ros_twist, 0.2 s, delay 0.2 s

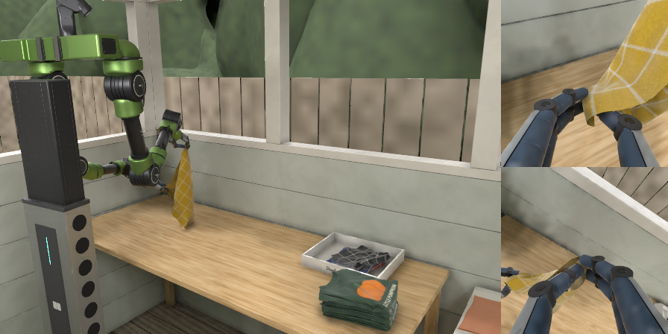R 596 -78 1245, 80 -3 -60, 28 -86 42, 0, tips 0 -7 146, 12 2 147, -12 4 148. L 596 87 990, 71 -40 -58, -56 -82 -12, 0, tips 0 9 147, 12 -3 147, -12 -4 148. Base. Camera -1069 -1408 1659, 84 48 -25, 49 -87 -2

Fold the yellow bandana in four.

right_twist: {linear: {x: -0.031, y: -0.052, z: -0.011}, angular: {x: 0.02, y: 0.08, z: -0.05}}
right_gripper: {position: 0.000}
right_thumb: {thumb_x: 0.000, thumb_y: 0.000, thumb_z: 0.000}
right_index: {index_x: 0.000, index_y: 0.000, index_z: 0.000}
right_middle: {middle_x: 0.000, middle_y: 0.000, middle_z: 0.000}
left_twist: {linear: {x: -0.023, y: 0.035, z: 0.090}, angular: {x: 0.14, y: 0.01, z: 0.08}}
left_gripper: {position: 0.000}
left_thumb: {thumb_x: 0.000, thumb_y: 0.000, thumb_z: 0.000}
left_index: {index_x: 0.000, index_y: 0.000, index_z: 0.000}
left_middle: {middle_x: 0.000, middle_y: 0.000, middle_z: 0.000}
cmd_vel: {linear: {x: 0.000, y: 0.000}, angular: {z: 0.00}}
